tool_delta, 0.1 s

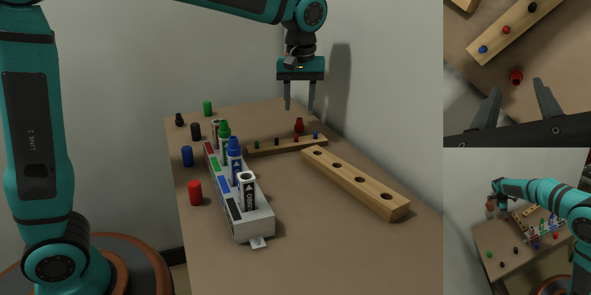R 172 323 759, -1 100 0, -97 0 26, 46. Camera 402, -4 49 87, 100 9 0

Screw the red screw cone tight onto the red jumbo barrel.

R497498508501500500500
